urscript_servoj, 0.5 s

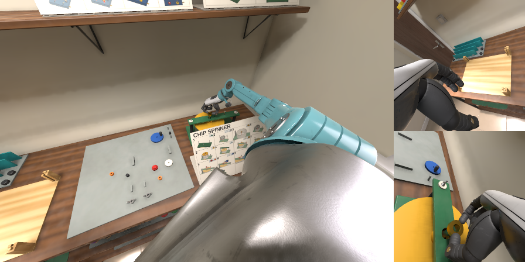R joints 16 60 -4 60 88 -60 -53, 429 -584 172, -1 0 -100, 94 34 -1, 13, tips 17 27 107, 18 64 108, 6 45 64. L joints 47 71 -14 122 65 -102 45, 412 401 463, 0 0 -100, -97 -26 0, 60, tips 15 -9 125, 23 -84 126, 7 -85 126. Torso joints 498. Base. Head -49 48. Camera 74 -59 704, 45 -51 -74, -75 -66 0
servoj([0.2712, 1.0442, -0.0743, 1.0469, 1.5284, -1.0481, -0.9199]) # right
rq_move(222) # right
set_thumb([0.017, 0.027, 0.107]) # right
set_index([0.018, 0.064, 0.108]) # right
set_middle([0.006, 0.045, 0.064]) # right
servoj([0.8234, 1.2383, -0.2425, 2.1222, 1.1276, -1.7754, 0.7903]) # left
rq_move(95) # left
set_thumb([0.015, -0.009, 0.125]) # left
set_index([0.023, -0.084, 0.126]) # left
set_middle([0.007, -0.085, 0.126]) # left
set_torso([0.498])
set_base([0.000, 0.000, 0.0000])
set_head([-0.8474, 0.8311])

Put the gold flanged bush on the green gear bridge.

servoj([0.2859, 1.0253, -0.0824, 1.0157, 1.5226, -1.0406, -0.9451]) # right
rq_move(255) # right
set_thumb([0.017, 0.028, 0.105]) # right
set_index([0.018, 0.060, 0.107]) # right
set_index([0.023, -0.083, 0.125]) # left
